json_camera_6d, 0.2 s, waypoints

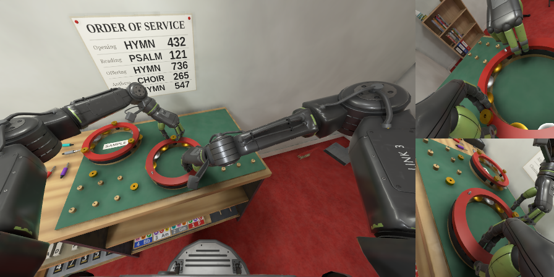R -52 123 518, 0 67 74, -80 -44 40, 21, tips 16 29 124, 23 66 125, 6 64 125, -10 43 56, -22 42 51. L -159 -7 622, -2 70 71, -100 -6 4, 30, tips 15 -25 125, 24 -68 125, 6 -72 125, -10 -42 57, -22 -41 52. Base. Head 0 46. Camera 514, 0 -70 -72
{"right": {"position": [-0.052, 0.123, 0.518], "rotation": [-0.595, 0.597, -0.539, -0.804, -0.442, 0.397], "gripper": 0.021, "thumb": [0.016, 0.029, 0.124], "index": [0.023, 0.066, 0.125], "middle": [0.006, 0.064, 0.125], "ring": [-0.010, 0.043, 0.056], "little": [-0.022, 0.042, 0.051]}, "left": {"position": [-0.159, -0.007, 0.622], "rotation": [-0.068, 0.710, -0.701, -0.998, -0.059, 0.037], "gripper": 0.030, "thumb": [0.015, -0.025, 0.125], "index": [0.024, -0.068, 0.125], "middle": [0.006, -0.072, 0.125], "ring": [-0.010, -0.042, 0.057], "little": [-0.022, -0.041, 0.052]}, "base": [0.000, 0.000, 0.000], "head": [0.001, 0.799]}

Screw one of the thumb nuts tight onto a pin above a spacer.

{"right": {"position": [-0.052, 0.123, 0.518], "rotation": [-0.592, 0.598, -0.540, -0.806, -0.441, 0.396], "gripper": 0.006, "thumb": [0.015, 0.047, 0.118], "index": [0.023, 0.057, 0.123], "middle": [0.006, 0.056, 0.122], "ring": [-0.010, 0.044, 0.055], "little": [-0.021, 0.041, 0.051]}, "left": {"position": [-0.159, -0.006, 0.622], "rotation": [0.368, 0.660, -0.655, -0.930, 0.255, -0.266], "gripper": 0.033, "thumb": [0.015, -0.023, 0.124], "index": [0.024, -0.071, 0.126], "middle": [0.007, -0.072, 0.125], "ring": [-0.010, -0.040, 0.062], "little": [-0.021, -0.039, 0.057]}, "base": [0.000, 0.000, 0.000], "head": [0.001, 0.799]}
